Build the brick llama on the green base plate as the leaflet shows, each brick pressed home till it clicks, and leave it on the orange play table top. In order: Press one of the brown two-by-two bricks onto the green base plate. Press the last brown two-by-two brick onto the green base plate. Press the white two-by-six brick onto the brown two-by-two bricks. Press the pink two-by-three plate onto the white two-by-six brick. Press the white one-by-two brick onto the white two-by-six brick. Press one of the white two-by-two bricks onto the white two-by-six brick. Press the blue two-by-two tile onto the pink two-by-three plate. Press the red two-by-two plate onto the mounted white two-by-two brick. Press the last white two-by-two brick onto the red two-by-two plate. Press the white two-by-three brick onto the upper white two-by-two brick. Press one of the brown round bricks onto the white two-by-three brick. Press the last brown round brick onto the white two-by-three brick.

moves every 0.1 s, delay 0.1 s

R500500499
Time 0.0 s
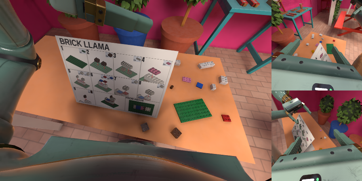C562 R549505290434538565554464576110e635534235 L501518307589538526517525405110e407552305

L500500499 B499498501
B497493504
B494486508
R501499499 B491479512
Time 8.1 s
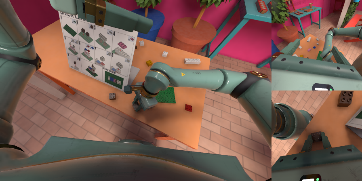C562 R498613286466593484458500591031e588565289 L501518307589538526517525405110e407552305

R518473508500506500500
R532477515500511500500
R541485519500514500500
R545493520500516500500
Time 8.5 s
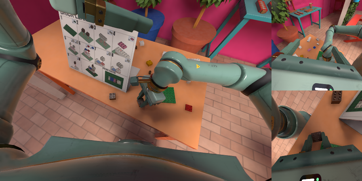C562 R505603289465593488467500594031e596560287 L501518307589538526517525405110e407552305

R546497521500517500500
R548498522500517500500
R547500522500516500500
R543503520500515500500
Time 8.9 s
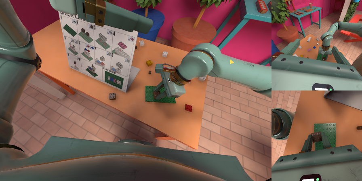C562 R525601298462593496491500600031e613556274 L501518307589538526517525405110e407552305

R529511513500510499500
R514518506500505499500
R504514501
hold
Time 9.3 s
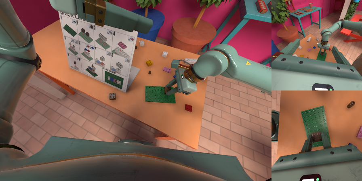C562 R538605304462593502506500600031e620556265 L501518307589538526517525405110e407552305

hold
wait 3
R500499500
R499499500
R499499500
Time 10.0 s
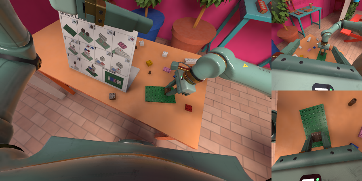C562 R538606304463593502506500600031e620557265 L501518307589538526517525405110e407552305

hold
hold
R500505499500500499500
R500511498501499498500
R500511498
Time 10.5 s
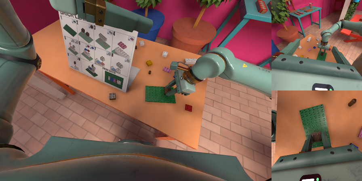C562 R538607304463593502506500600031e620557265 L501518307589538526517525405110e407552305

R500508498
R500508499
R500510500
R500510500
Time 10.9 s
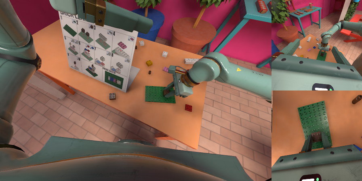C562 R538611304464593503505499600031e620558265 L501518307589538526517525405110e407552305

hold
hold
R500504499
R500501499499500499515
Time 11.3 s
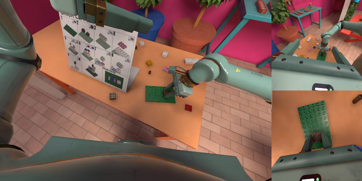C562 R538611304463593503505499600031e620559265 L501519307589538526517525405110e407553305

R500500499
R500500499500500499500
hold
R500497500500501500500 L498500500500499500500
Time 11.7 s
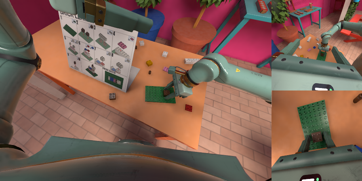C562 R538611303464593502505500600046e620559265 L501518307589538526517525405110e407552305

R502487500500503500500 L488506506498496501500
R500477498500507500516 L477513512495491502500
R480480497500516500500 L465520517493486503500
R458489497500526500500 L457524521492484504500
